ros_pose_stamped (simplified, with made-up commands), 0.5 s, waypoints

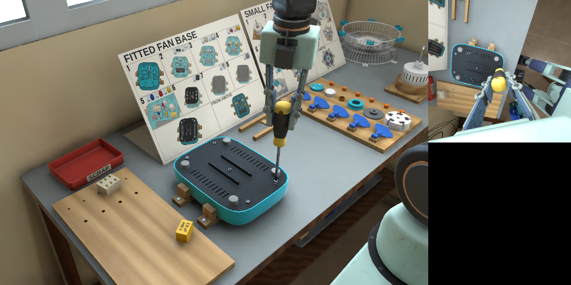R 372 -125 1021, 0 0 -100, -90 -44 0, 31. Base. Camera -25 461 1469, 57 -57 -59, -71 -70 -1
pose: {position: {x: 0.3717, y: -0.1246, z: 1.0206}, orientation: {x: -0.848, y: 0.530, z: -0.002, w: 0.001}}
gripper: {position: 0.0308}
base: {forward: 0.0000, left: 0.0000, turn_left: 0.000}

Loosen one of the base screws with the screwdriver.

pose: {position: {x: 0.3694, y: -0.1277, z: 1.0198}, orientation: {x: -1.000, y: -0.025, z: -0.002, w: -0.004}}
gripper: {position: 0.0218}
base: {forward: -0.0001, left: 0.0001, turn_left: 0.000}
